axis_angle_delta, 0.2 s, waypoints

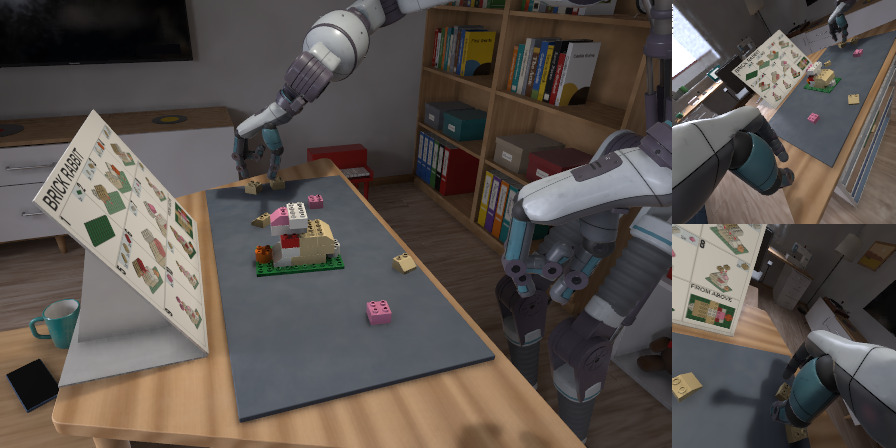R 707 -364 75, 3 0 -100, 89 -46 3, 26, tips 21 26 153, 22 90 155, 9 54 93. L 510 347 178, 0 0 -100, -85 53 0, 4, tips 22 -40 153, 24 -75 155, 9 -54 93. Camera 864 662 471, -29 -84 -47, -95 32 1

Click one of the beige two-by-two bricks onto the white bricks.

right position: 0.9 -2.7 -0.8; rotation: -0.06 0.04 -1.00 9.5; gripper: 2.6; thumb: 0.0 0.0 0.0; index: 0.0 0.0 0.0; middle: 0.0 0.1 0.0
left position: 0.0 0.0 0.0; gripper: 0.3; thumb: 0.0 0.0 0.0; index: 0.0 0.0 0.0; middle: 0.0 0.0 0.0
